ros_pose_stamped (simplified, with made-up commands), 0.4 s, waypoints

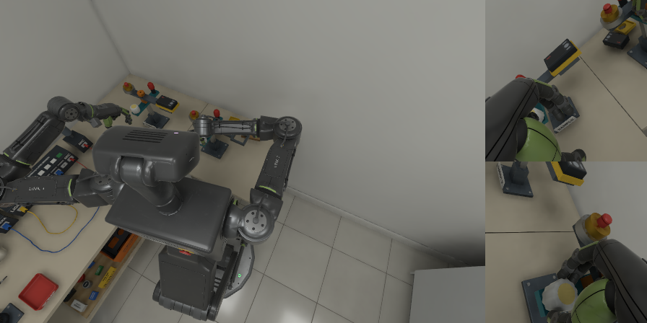R 405 116 192, 0 0 -100, 82 57 -1, 39, tips 15 17 124, 24 71 125, 6 71 124, -10 43 56, -22 42 51. L 308 409 297, 1 -1 -100, -97 26 -1, 45, tips 15 -16 124, 24 -77 125, 6 -77 125, -10 -40 66, -22 -39 59. Base. Camera -96 -225 1017, 46 14 -88, 27 -96 -1
right_pose: {position: {x: 0.4047, y: 0.1160, z: 0.1916}, orientation: {x: -0.462, y: -0.887, z: 0.003, w: 0.001}}
right_gripper: {position: 0.0388}
right_thumb: {thumb_x: 0.0151, thumb_y: 0.0173, thumb_z: 0.1243}
right_index: {index_x: 0.0240, index_y: 0.0708, index_z: 0.1251}
right_middle: {middle_x: 0.0063, middle_y: 0.0714, middle_z: 0.1244}
right_ring: {ring_x: -0.0101, ring_y: 0.0432, ring_z: 0.0559}
right_little: {little_x: -0.0218, little_y: 0.0416, little_z: 0.0511}
left_pose: {position: {x: 0.3084, y: 0.4090, z: 0.2968}, orientation: {x: 0.608, y: -0.794, z: 0.006, w: 0.001}}
left_gripper: {position: 0.0453}
left_thumb: {thumb_x: 0.0154, thumb_y: -0.0164, thumb_z: 0.1240}
left_index: {index_x: 0.0237, index_y: -0.0767, index_z: 0.1251}
left_middle: {middle_x: 0.0065, middle_y: -0.0766, middle_z: 0.1251}
left_ring: {ring_x: -0.0103, ring_y: -0.0403, ring_z: 0.0663}
left_little: {little_x: -0.0216, little_y: -0.0392, little_z: 0.0592}
base: {forward: 0.0000, left: 0.0000, turn_left: 0.000}

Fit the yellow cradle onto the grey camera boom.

right_pose: {position: {x: 0.4045, y: 0.1160, z: 0.1915}, orientation: {x: -0.463, y: -0.887, z: 0.009, w: 0.000}}
right_gripper: {position: 0.0544}
right_thumb: {thumb_x: 0.0153, thumb_y: 0.0112, thumb_z: 0.1243}
right_index: {index_x: 0.0240, index_y: 0.0808, index_z: 0.1251}
right_middle: {middle_x: 0.0063, middle_y: 0.0814, middle_z: 0.1254}
right_ring: {ring_x: -0.0100, ring_y: 0.0404, ring_z: 0.0640}
right_little: {little_x: -0.0208, little_y: 0.0390, little_z: 0.0580}
left_pose: {position: {x: 0.3078, y: 0.4095, z: 0.2967}, orientation: {x: 0.608, y: -0.794, z: 0.006, w: 0.000}}
left_gripper: {position: 0.0455}
left_thumb: {thumb_x: 0.0153, thumb_y: -0.0165, thumb_z: 0.1240}
left_index: {index_x: 0.0234, index_y: -0.0773, index_z: 0.1253}
left_middle: {middle_x: 0.0064, middle_y: -0.0772, middle_z: 0.1251}
left_ring: {ring_x: -0.0103, ring_y: -0.0403, ring_z: 0.0664}
left_little: {little_x: -0.0214, little_y: -0.0392, little_z: 0.0593}
base: {forward: -0.0001, left: 0.0001, turn_left: 0.000}
